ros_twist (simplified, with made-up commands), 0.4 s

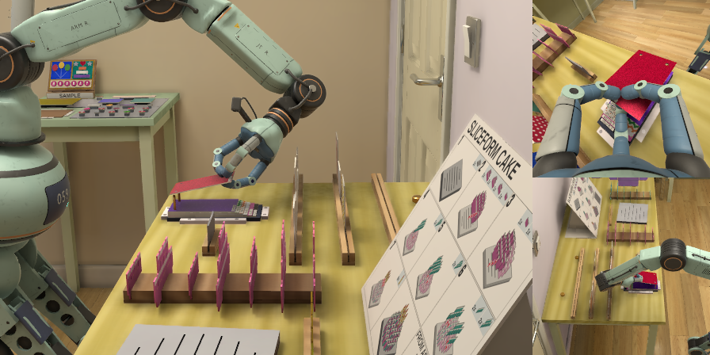R 447 -210 77, -61 -60 -51, -24 75 -61, 3, tips 0 -10 133, 9 4 133, -8 4 144. Base. Camera 602 -1570 463, -5 96 -27, 100 5 -2

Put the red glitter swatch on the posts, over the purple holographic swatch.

twist: {linear: {x: -0.012, y: 0.001, z: 0.002}, angular: {x: 0.01, y: 0.01, z: -0.02}}
gripper: {position: 0.000}
thumb: {thumb_x: 0.000, thumb_y: 0.000, thumb_z: 0.000}
index: {index_x: 0.000, index_y: 0.000, index_z: 0.000}
middle: {middle_x: 0.000, middle_y: 0.000, middle_z: 0.000}
cmd_vel: {linear: {x: 0.000, y: 0.000}, angular: {z: 0.000}}
